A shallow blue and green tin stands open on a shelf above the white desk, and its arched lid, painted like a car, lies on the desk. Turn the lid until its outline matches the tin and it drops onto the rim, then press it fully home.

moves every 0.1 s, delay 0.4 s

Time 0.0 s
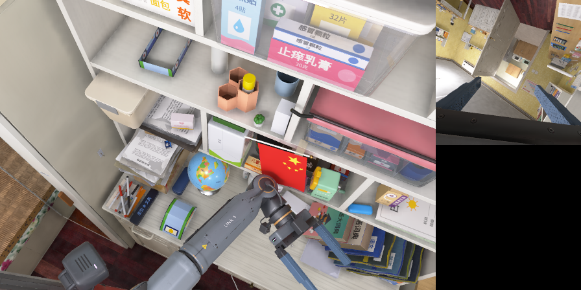C562 R573744284560507420575531559128e459724265

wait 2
R500500500
Re500496501
Re500493502
Re500491502
Re500491502
R500501500e500489503
Re500487503
Re501486504
Re501485504
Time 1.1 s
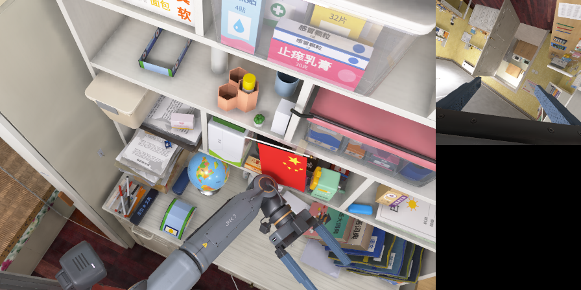C562 R573744284560507420575531559128e459722266

Re501484505
Re501483505
Re502483505
Re502483505
Re502483506
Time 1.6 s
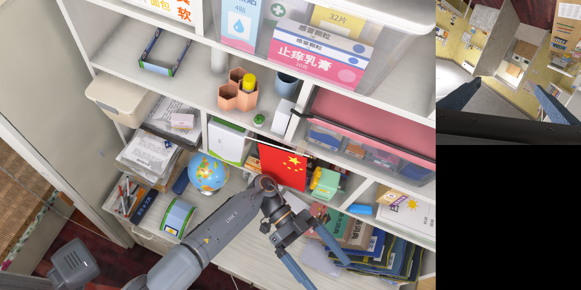C562 R573744284560507420575531558128e460715268

Re502483506
Re502483506
Re502484506
Re503485506
Re503485506
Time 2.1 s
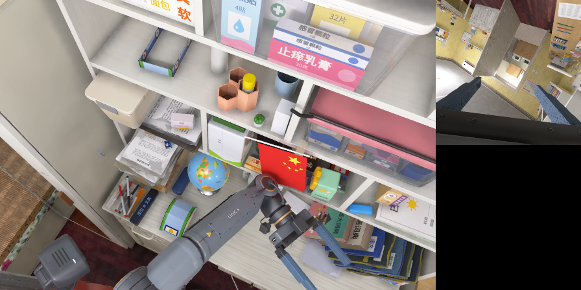C562 R573744284560507420575531558128e460706270

Re503485506
Re503485506
Re503485506
Re503485507
Re503486506
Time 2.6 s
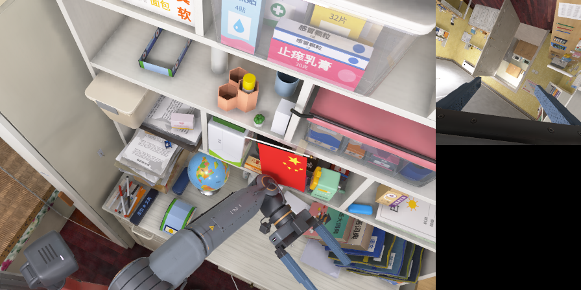C562 R573744284560507420575531558128e462696274

Re503489505
Re502492504
Re501493503
hold
R500499500e501496502
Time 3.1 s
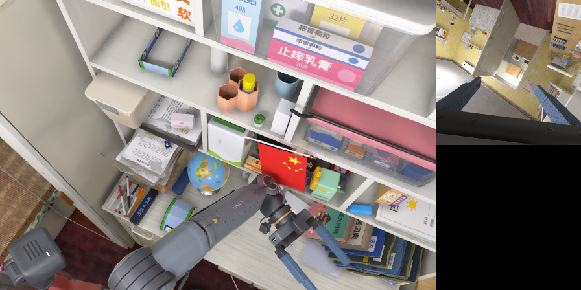C562 R573744284560507420575531559128e463690277

hold
hold
hold
hold
hold
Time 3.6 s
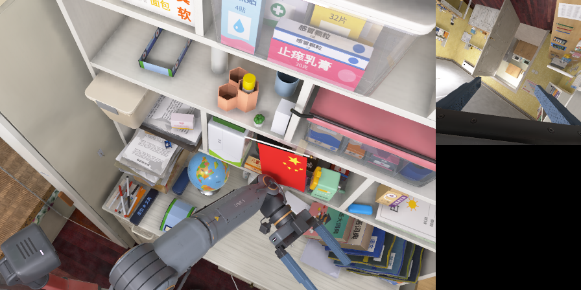C562 R573744284560507420575532558128e464687279

hold
R497502500502500500500
R493507500504500501500
R487513501508501502500
R482520502512501502500
R476526503515502503500
R471530504517502503500
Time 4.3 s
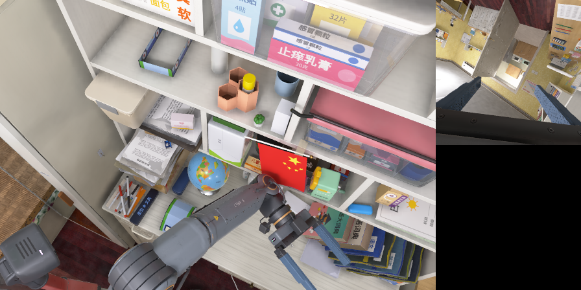C562 R572745284560509420575530559128e464686279

R470532507519503504500
R470532508519504504500
R471532510519504504500
R470532512519505504500
R470531512518505504500
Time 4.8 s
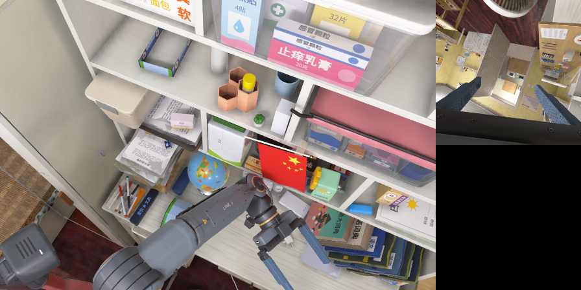C562 R559759286556534424575517563128e456682275

R471533514518505504500
R471532516518505504500
R471532517518506504500
R472532519518506504500
R471532519518507505500
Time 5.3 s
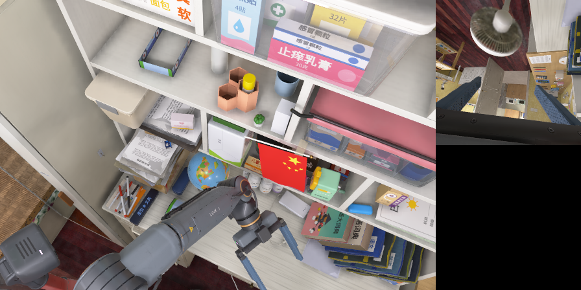C562 R545775292548558434579502561128e451679272

R472531521518507505500
R472531522518507504500
R472530523518507504500
R471530523517507505500
R472531523517507505500
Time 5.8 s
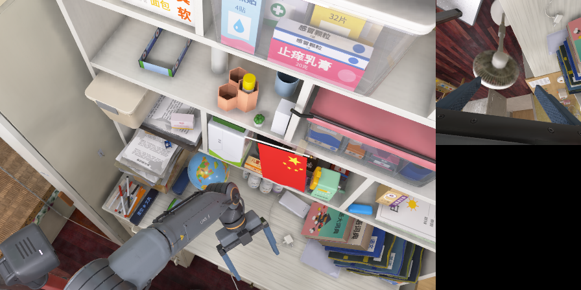C562 R528794303536581454587489548128e447676269

R472531525517508504500
R472530525517508504500
R471530526518508504500
R472529526518509504500
R472529526517509503500
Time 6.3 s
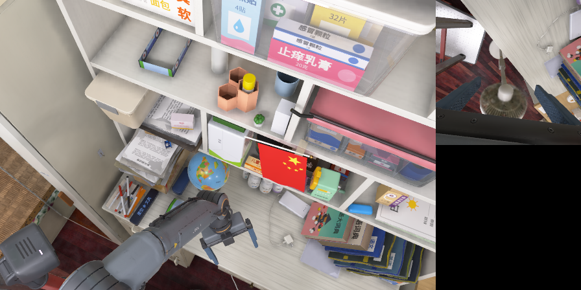C562 R514808314526593475593483533128e445676268

R472529527517509503500
R472528527517508503500
R472528527517509503500
R472528526517509502500
R471528526517509502500
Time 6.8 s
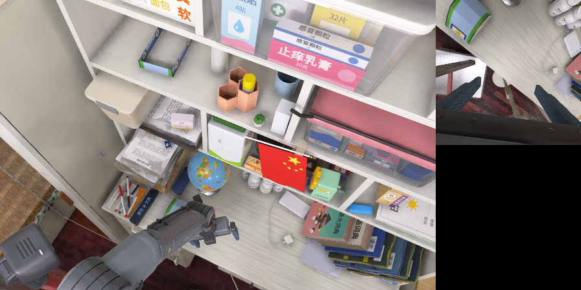C562 R500824328519598501597481512128e444676270

R471528526517509502500
R471526525517509501500
R469525524517509501500
R468524523517508501500
R470522521517508501500
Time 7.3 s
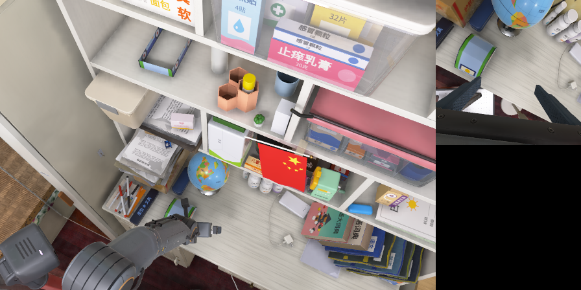C562 R484840343518594530598485487128e446680280

R470520519517508500500
R471519517517508500500
R475516512516507500500
R479512509514506499500
R485506505509503499500
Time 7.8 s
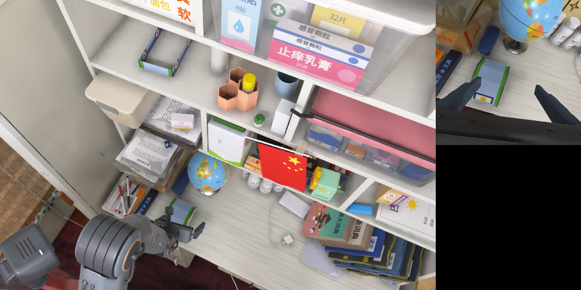C562 R470851353523583551595492469128e445688295

R491503502506501499500
R497501501503501500500
hold
R500500500
hold
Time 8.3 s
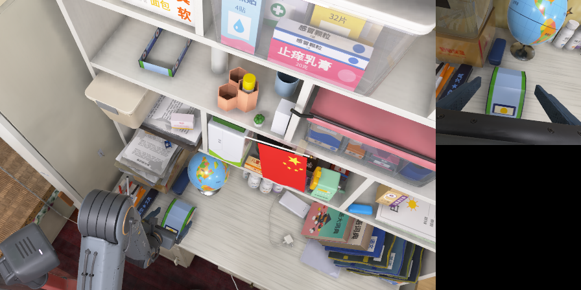C562 R459857359531569566591499458128e437703315

R500501500
R501504502501500500500
R503508505502500499500
R506516509504500498500
R508523513505500498500
R509527514505500497500
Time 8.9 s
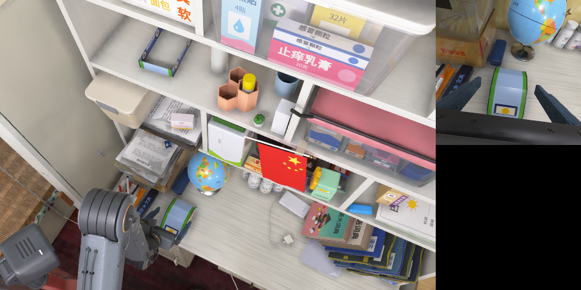C562 R459858359531568566591500458128e437705316

R509525513505501497500
R506519509504501498500
R503512505503500499500
R501506501
hold
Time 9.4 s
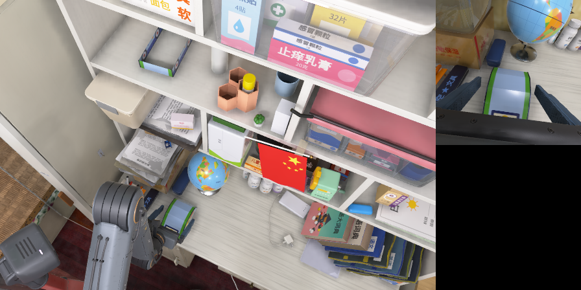C562 R462867364533563570591500458128e440718326

hold
R500499500500500500460
R500500500500500500460
R500500500500500500460
hold
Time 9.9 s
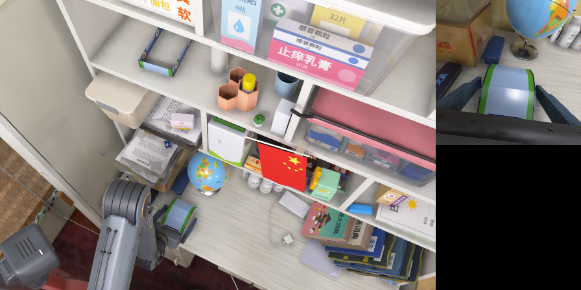C562 R464873367535559573590500457128e442727331

R500499500500500500460
R500500500500500500460
R500500500500500500490
R500500500500500500490
R500500500500500500490
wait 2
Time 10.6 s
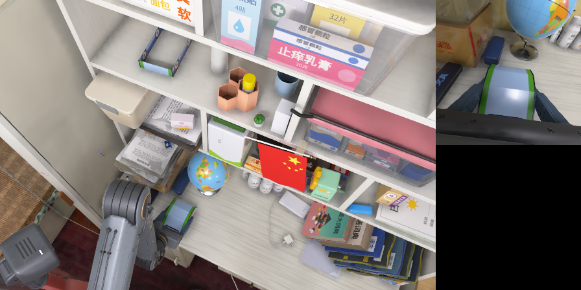C562 R464873367535559573590500457095e442727331

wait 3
R500494500
R500487500499500501500
R500475499497500502500
R501465498496500502500
R504454497495500502500
R508448495495500502500
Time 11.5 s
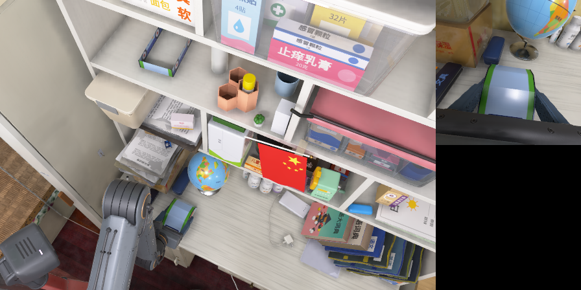C562 R463872367535559573590500457095e442726330

R510445494496501502500
R510445494496501502500
R510445495496500502500
R510445494497500502500
R510445494497500502500
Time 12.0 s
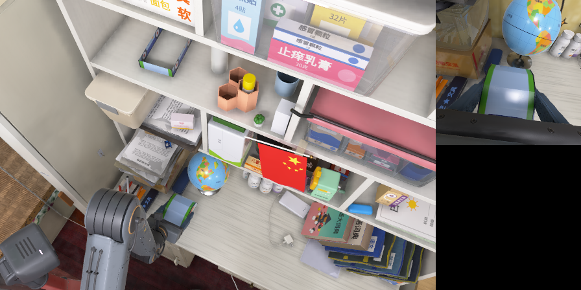C562 R465853365532565569590500457095e440701312

R510445494497500503500
R511445495497500503500
R510446495497500502500
R510445494498500501500
R510446494498500501500
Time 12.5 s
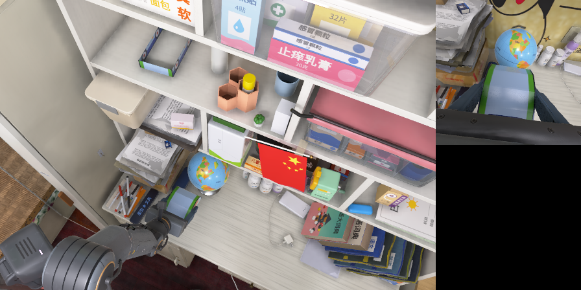C562 R471821362530571564590501457095e433674270

R511446494498501501500
R511446495498501501500
R511446494498501501500
R511446494498501501500
R511446494498501500500
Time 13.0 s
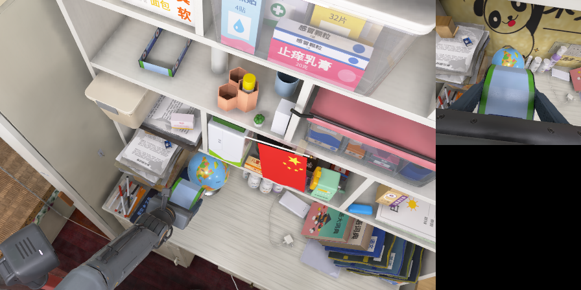C562 R475795359527574561590502457095e425669247

R511446494498501500500
R511447495498502500500
R511446494498502500500
R511446495498501500500
R510447495498501500500
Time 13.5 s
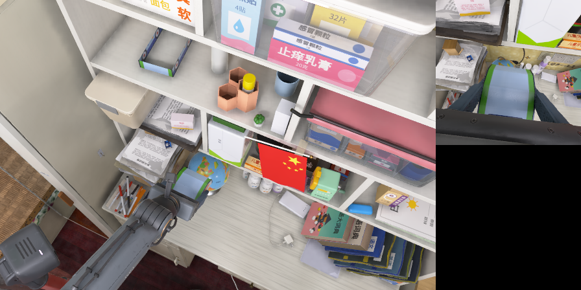C562 R481766356527577558589502455095e417669230

R511447495498501500500
R510446494
R510446494499501500500
R510447495498501501500
R511447495
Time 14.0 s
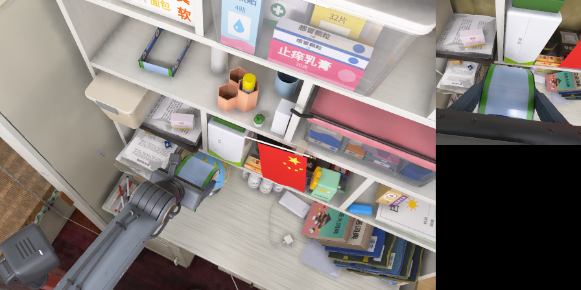C562 R487735353528580554588501453095e413670225

R511447495499501501500
R510445494499501500500
R510448495498501500500
R510453496
R508459496
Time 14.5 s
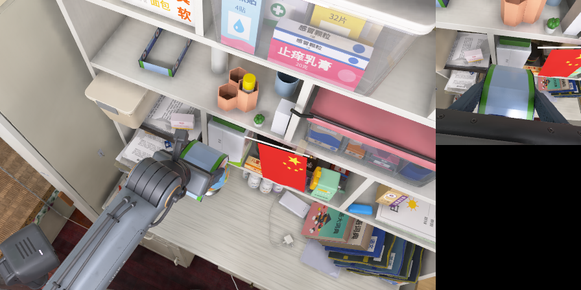C562 R492706350528581551588500452095e415669229

R505471497500500500500
R504482498
hold
R501498500
hold
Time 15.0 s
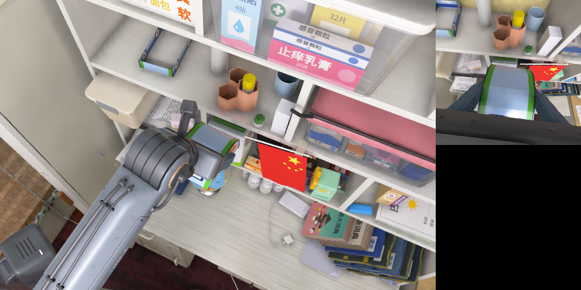C562 R497683347528583549587500451095e420669236

hold
R496500504
R491500510501499500500
R484500520503498499500
R478500528505497498500
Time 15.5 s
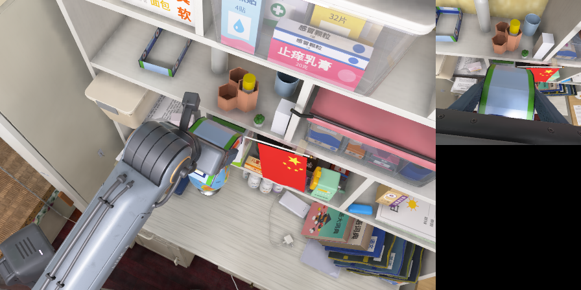C562 R498678347528583549587500451095e421668238

R470501536507497497500
R466502541508497497500
R463501545508496497500
R464501545508495497500
R464501545508495497500
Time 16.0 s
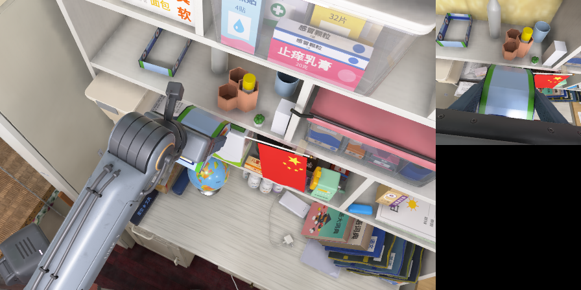C562 R490678356528580554589500453095e421668238

R465501545508496497500
R468501546508496497500
R473502547508496497500
R479502548507497498500
R485503549505497498500
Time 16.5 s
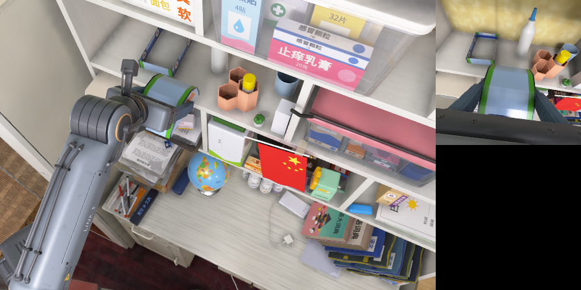C562 R471679379529570566591500459095e422668239

R493504549504498498500
R501504547503499499500
R509504546502499500500
R514504543
R515504539
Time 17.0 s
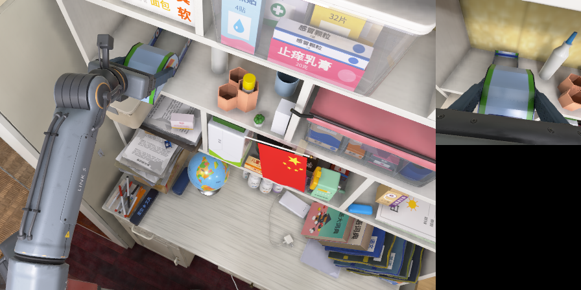C562 R459680405528561574594500465095e423669251

R513504535
R509503525
R506502516
R503500507
hold
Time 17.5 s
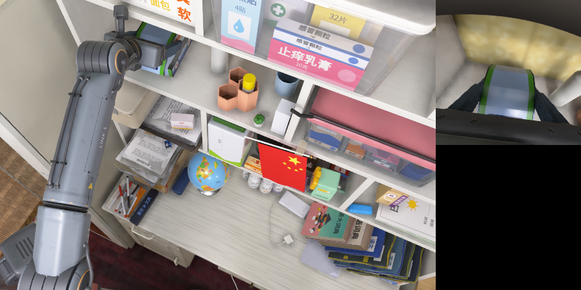C562 R465683430527560575594501465095e428677279

R500499499
hold
hold
R501502501
R503505502
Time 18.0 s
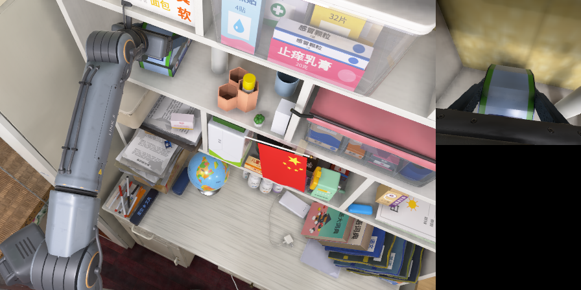C562 R467683434528559576594501465095e429679284

R503507502500500499500
R502507501
R501505501
R501505500
R500506500
R500507501
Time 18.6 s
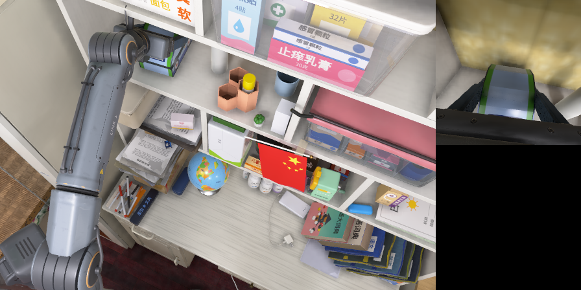C562 R468685435528559576594500465095e430679284

R501510503
R501513504
R502517505499500500500
R502520506
R502523507
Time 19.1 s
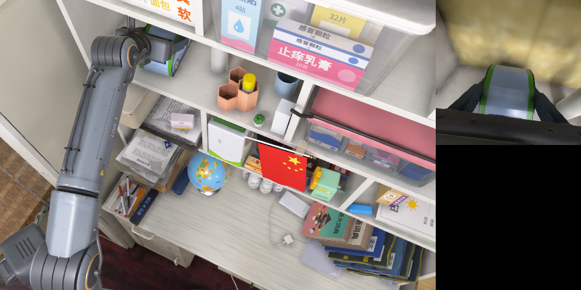C562 R468687435528559576594500465095e429679283

R503525508
R503526508498500501500
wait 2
R502521506
R501516505
R500509503499500500500
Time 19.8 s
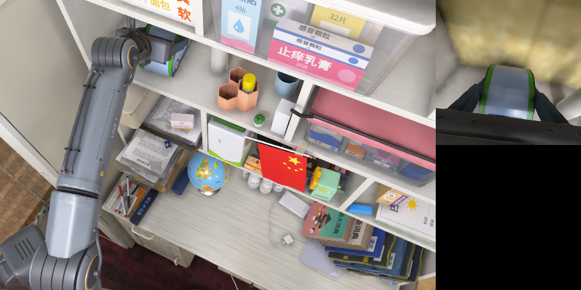C562 R468687435528558576594500465095e430679283

R500503501500500500500
R499498500
R499495499
hold
R500497499
hold
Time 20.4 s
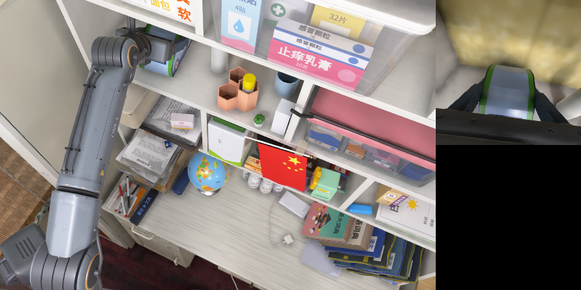C562 R468688435528559576594500465095e429679283

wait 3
R500501500
R500502500
R500503500
R500503499500500500519
hold
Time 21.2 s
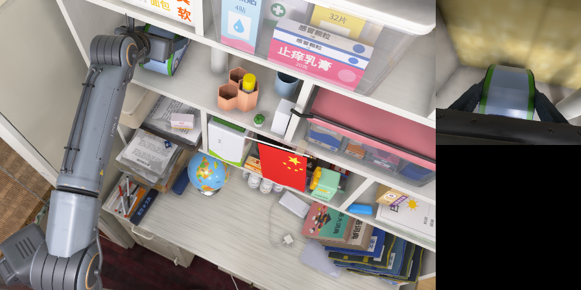C562 R468686435528559576594500466095e429679283

hold
hold
hold
hold
hold
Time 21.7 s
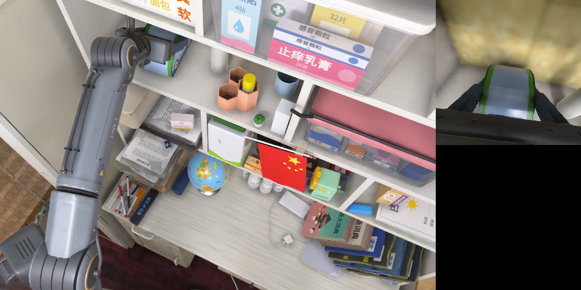C562 R468688435528559576594500465095e429678282

R499499497
R497497492
R494492484
R492490477
R489488469
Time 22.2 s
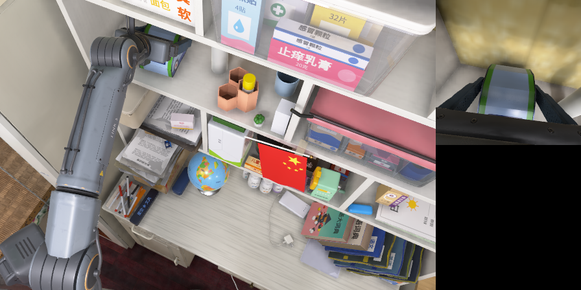C562 R468688435528559576594500465114e429678282

R487487465
R484488462
R483491462
R484493466
R487494472
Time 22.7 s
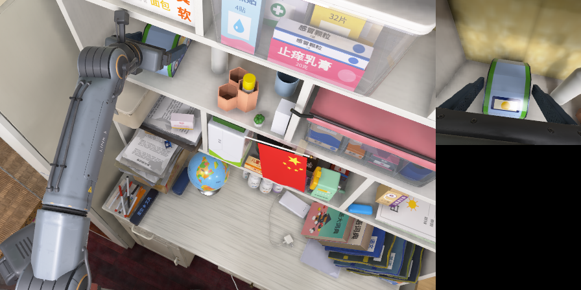C562 R464683423528559576594500466114e427674272

R491497482
R494498488
hold
hold
hold
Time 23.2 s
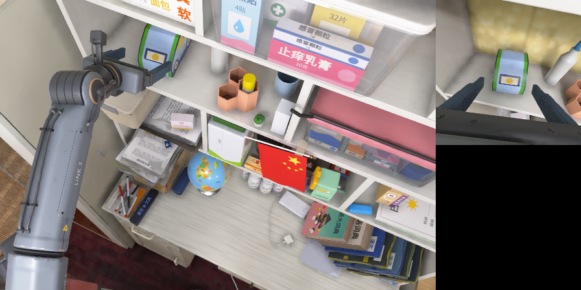C562 R456679406528558576594500465114e423670254

hold
hold
hold
hold
hold
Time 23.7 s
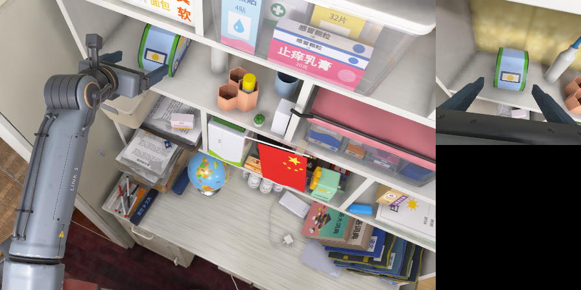C562 R455679404528559576594500466114e423669251

hold
hold
hold
hold
hold
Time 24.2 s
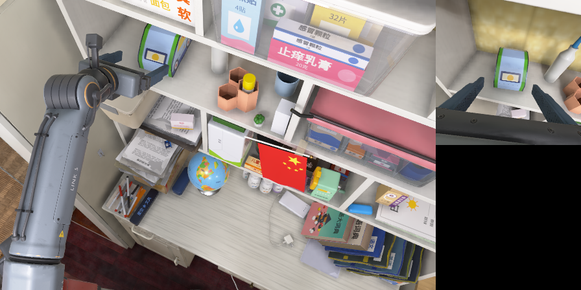C562 R455679404528559576594500465114e423669251

hold
hold
hold
hold
hold
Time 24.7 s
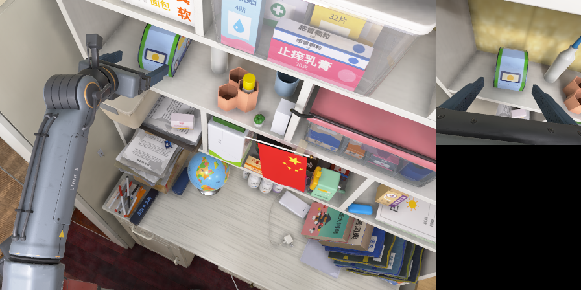C562 R455679404528559576594500465114e423669251

done
